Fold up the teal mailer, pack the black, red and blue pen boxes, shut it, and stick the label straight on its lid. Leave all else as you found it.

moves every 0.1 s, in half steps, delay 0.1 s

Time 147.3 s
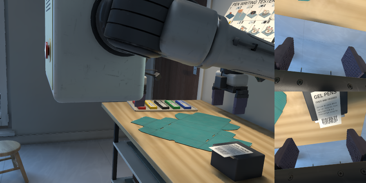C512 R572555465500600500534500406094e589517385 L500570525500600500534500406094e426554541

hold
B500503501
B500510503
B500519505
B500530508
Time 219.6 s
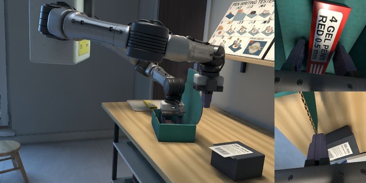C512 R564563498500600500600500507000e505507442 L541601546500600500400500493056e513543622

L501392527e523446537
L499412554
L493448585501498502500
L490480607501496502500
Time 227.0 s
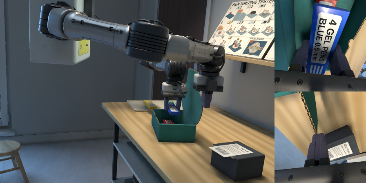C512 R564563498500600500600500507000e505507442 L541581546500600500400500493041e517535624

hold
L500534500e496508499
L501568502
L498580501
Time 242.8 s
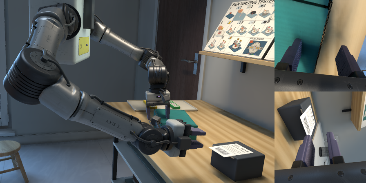C512 R551576449591509540509400503027e441529409 L526588535508600501401508493068e517536617

R528556513 L516426520499500511500
R515526508 L519438545
L522462571
L526482586
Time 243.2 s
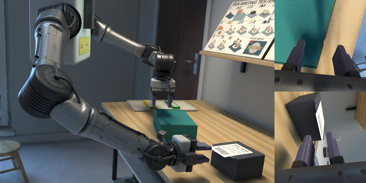C512 R556586450592509539508400503027e446538415 L529575541501600500400501493051e519531621

L531494597
L532496599501500502500
L531496597
L531494597
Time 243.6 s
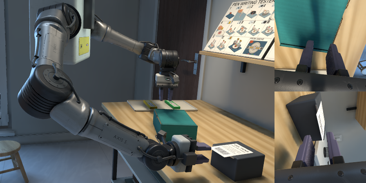C512 R556586450592509539508400503027e446538415 L535573561501600500400501493028e517528639

L531494595
L529496596501500502500
L520498565
L508498529
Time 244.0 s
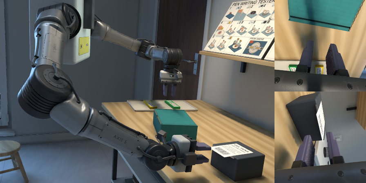C512 R556586450592509539508400503027e446538415 L541572581500600500400500493028e512525655

hold
hold
hold
hold
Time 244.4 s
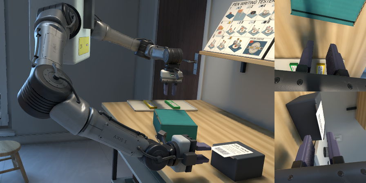C512 R556586450592509539508400503027e446538415 L542572582500600500400500493028e511524658

R530502512
R558504523500500500473
R568502529e553524527 L502500501
R552502523e543516521 Le502494501
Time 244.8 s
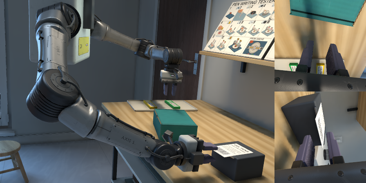C512 R563586453592509539508400503027e450541417 L541572582500600500400500493028e511524657

R528502511e524508512
Re508504506
hold
hold
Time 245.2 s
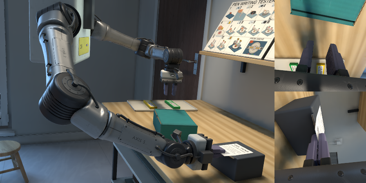C512 R568586455592509539508400503000e456543420 L541572582500600500400500493028e511524658

hold
hold
hold
Re491514505
hold
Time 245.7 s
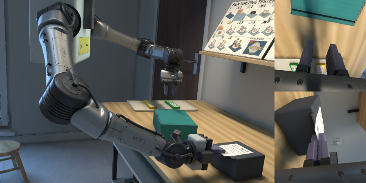C512 R568586455592508539508400503000e456543420 L542572582500600500400500493028e511523658

Re484524511 L500500500
R498488501
R498446499e477498492
R496410507500502500500e472484481
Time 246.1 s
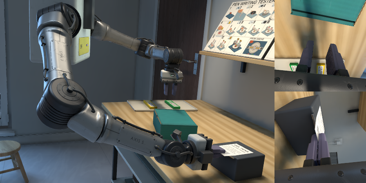C512 R568586455592509539508400503000e454547422 L542572582500600500400500493028e511524658

R486412533499504504500
R477438567498506507500
R469468596498510509500
R463492606499512511500
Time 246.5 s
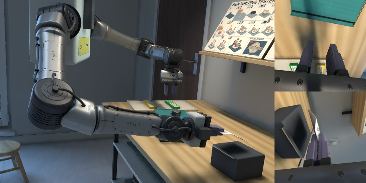C512 R566570461592512537511401504000e447550421 L542572581500600500400500493028e511524658

R459500607497512513500
R461500604497512513500
R463500604497514511500
R464502608497512511500
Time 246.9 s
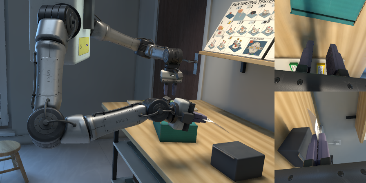C512 R558569483594520529520402504000e438573444 L542572582500600500400500493028e511524658

R462500610497512513500
R462500608497512513500
R462498608497512513500
R462500608497512513500e484526637
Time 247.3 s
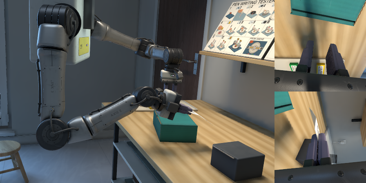C512 R550569505594529519529404504000e436586470 L542572582500600500400500493028e511524658

R462500608497512511500e481518640
R462500608497512511500e477508635
R464500603497510511500e478498622
R470498585497510511500e481490603
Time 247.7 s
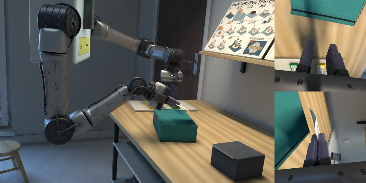C512 R542569527592537511537407503000e432590498 L542572582500600500400500493028e511524658

R482500549
R494500516
hold
hold
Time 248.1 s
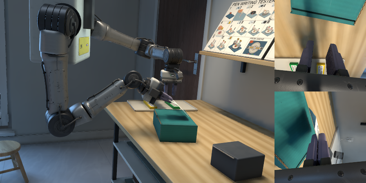C512 R538568539590542506542409503000e429588512 L542572582500600500400500493028e511523658

hold
R492540500 L508502460
R483576499 L516506417
R478584494 L519508389
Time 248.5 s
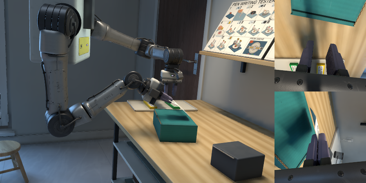C512 R538571540591542506542409503000e428589511 L542572580500600500400500493028e512524655

R482560495 L519508391
R492532500 L521506398
R499512502 L522508400
L517524404
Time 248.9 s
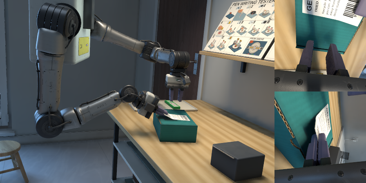C512 R534584539591542506542409503000e420588508 L546574558499600500400499493028e519526635

L511542412
L507558442e497520438
R500500500500500500518 L502562470
L500550494
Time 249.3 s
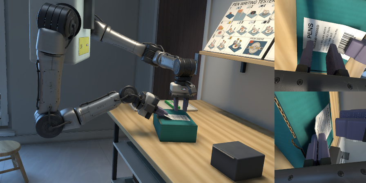C512 R534584538591542506542409503000e420589508 L549581540499600500400500493028e520529617

R501498502 L498530501
R501494502 L502514501
R498488501
R487490499
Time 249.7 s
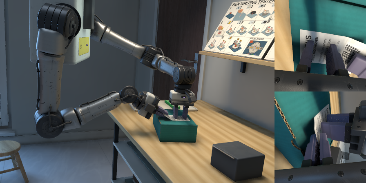C512 R535584539591542506542409503009e420589508 L549587539500600500400500493027e519532615

R475494499
R449498497e448492500
R426500494e420486495 L499506502
R409498488501500498500e403478488 L494496502
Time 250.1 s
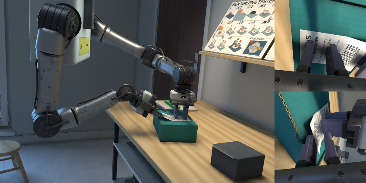C512 R530582538591542506542409503018e415588507 L549587539500600500400500493027e519532615

R412496481502500491500 L488486501
R426494467501500481500 L456486500
R441496454500500471500 L431496497
R448496448501500466500 L441514496
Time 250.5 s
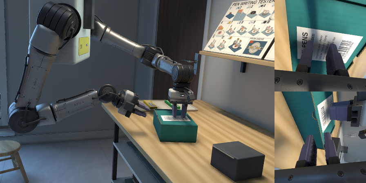C512 R512582534593536506536407502018e395583503 L546585539500600500400500493028e519532616

R449498452503500468500 L475522499
R469498469502500479500 L499516502
hold
hold
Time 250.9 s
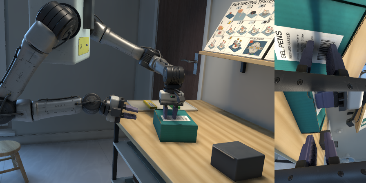C512 R502581525598517507517401501018e378574501 L538588539500600500400500493027e518535618

hold
R498500501500500500540 L503464510500500500533
R498500501500500500540 L503424524
R501500502500500500540 L505418557
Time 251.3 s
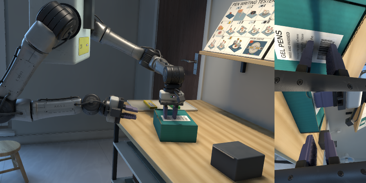C512 R503581525599516507516401501018e378574501 L538586539500600500400500493028e518534618

R502500501500500500540 L504444590e501466587
R501500502500500500540 L503464609e492470604
R499500502500500500540 L503470613
R500500500500500500540 L505472613
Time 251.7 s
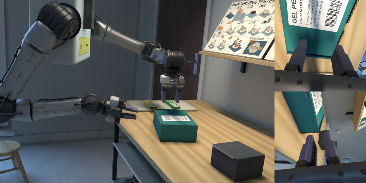C512 R503581525599516507516401501018e378574501 L539572555501600500400501493054e519527634

R500500500500500500534 L504472611
L504472611
L504474605
L502482568
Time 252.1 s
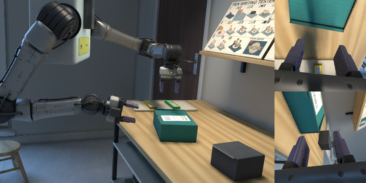C512 R503581525599516507516401501053e378574501 L540567578501600500400501493060e513522655

hold
L499500498
hold
hold
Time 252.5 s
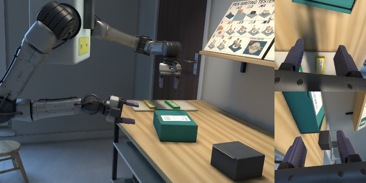C512 R503581525599516507516401501060e378574501 L540564586500600500400500493060e509520662

L501500502
hold
hold
hold
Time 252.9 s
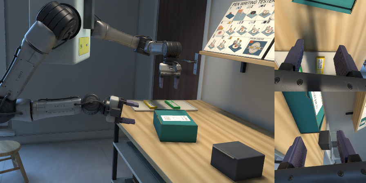C512 R503581525599516507516401501060e378574501 L540564587500600500400500493060e509520662

hold
hold
hold
hold
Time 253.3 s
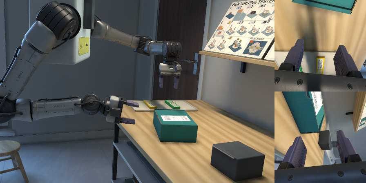C512 R503581525599516507516401501060e378574501 L540564587500600500400500493060e509520662

hold
hold
hold
hold
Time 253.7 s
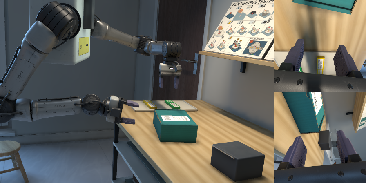C512 R503581525599516507516401501060e378574501 L540564587500600500400500493060e509520662

done
